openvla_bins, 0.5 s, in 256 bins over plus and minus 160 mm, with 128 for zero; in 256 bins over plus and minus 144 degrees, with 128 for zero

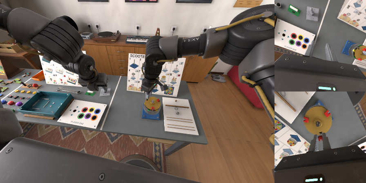R 70 24 560, 0 67 74, -60 60 -53, 15. L -194 -15 496, -1 37 93, 100 -1 1, 36. Base. Camera 593, 0 -67 -75

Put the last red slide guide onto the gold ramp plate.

127 133 133 128 128 128 1 128 128 128 128 128 128 83 128 128 128
